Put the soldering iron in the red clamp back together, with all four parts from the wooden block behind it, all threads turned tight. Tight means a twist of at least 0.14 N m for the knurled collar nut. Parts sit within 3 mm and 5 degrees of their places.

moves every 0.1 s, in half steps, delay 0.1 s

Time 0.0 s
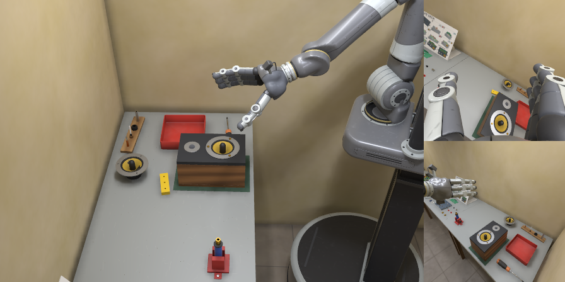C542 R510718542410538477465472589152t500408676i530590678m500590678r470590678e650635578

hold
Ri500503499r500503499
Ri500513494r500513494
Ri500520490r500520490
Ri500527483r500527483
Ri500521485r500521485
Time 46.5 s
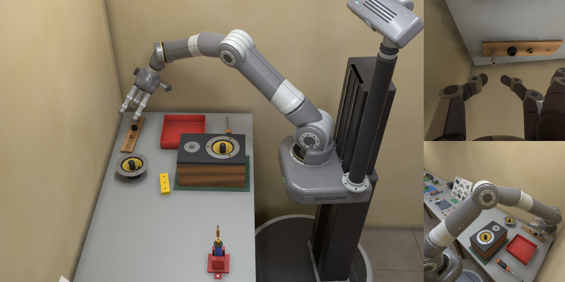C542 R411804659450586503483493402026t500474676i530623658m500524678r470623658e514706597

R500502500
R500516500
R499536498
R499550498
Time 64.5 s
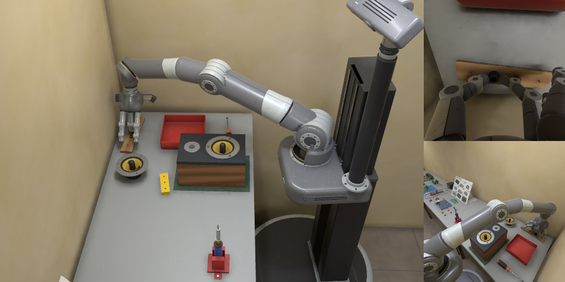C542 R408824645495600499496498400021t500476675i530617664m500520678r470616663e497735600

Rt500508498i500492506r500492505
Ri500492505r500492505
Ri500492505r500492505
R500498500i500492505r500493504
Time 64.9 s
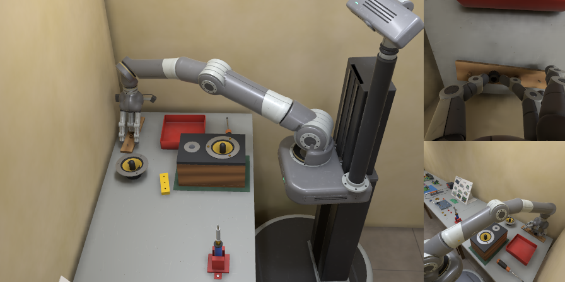C542 R408824645495600499496499400021t500476676i530607670m500521678r470607669e497735600

R500484500i500492505r500493504
R500468500i500494503r500493504
R504446494
R508434480500496500500r500494503
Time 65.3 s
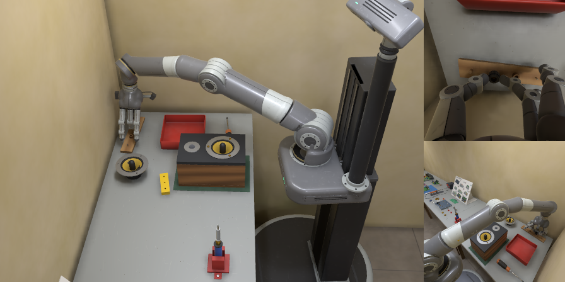C542 R408818645494600499496499400021t500476676i530598675m500521678r470599674e498732599

R517442448500488500500i500497501
R529458417499482498500
R534468404499480498500e533418438
R536472403500480500500
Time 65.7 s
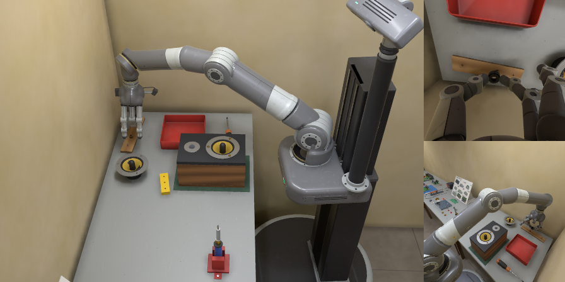C542 R414807629494600498508498400021t500476676i530596676m500521678r470595676e504715589

R535476401499478498500
R533474402499478498500
R534474404499478498500
R536474403499480498500
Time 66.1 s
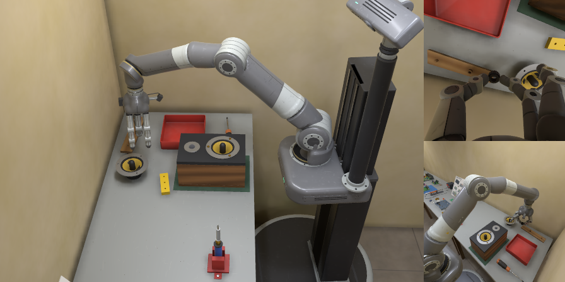C542 R421802607495600497524499403021t500476676i530596676m500521678r470595676e513701578

R536474403499480498500
R535474401499478498500
R539474404499478498500
R539476406499480498500
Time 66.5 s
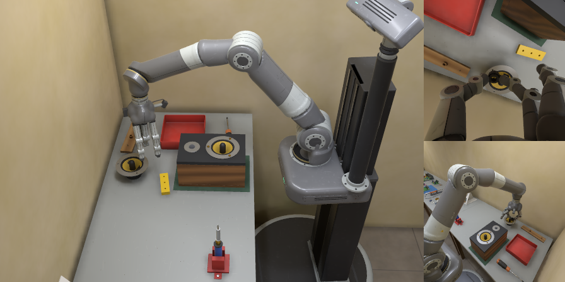C542 R429796586495600496540499408021t500476676i530596676m500521678r470595676e523692571

R541476405499480498500
R544476406499480498500
R545474408500480500500
R545474408500480500500e544476470
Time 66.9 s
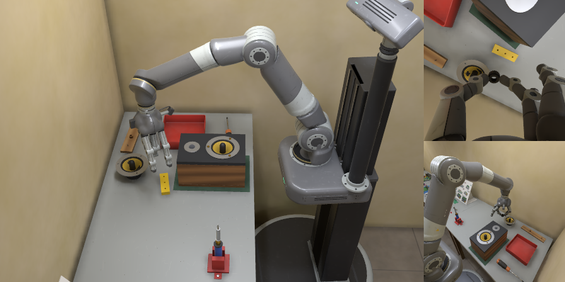C542 R439791565496600496554499416021t500476676i530596676m500521678r470595676e533685565

R547476409499480498500
R550478410499480498500
R553476411499480498500
R554476413499480498500
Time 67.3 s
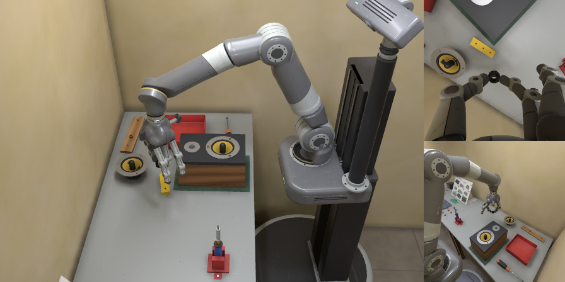C542 R450786545497600495566499425021t500476676i530596676m500521678r470595676e543680560

R554476413499480498500
R556476413499480498500
R559478414500480500500
R559478414500482500500
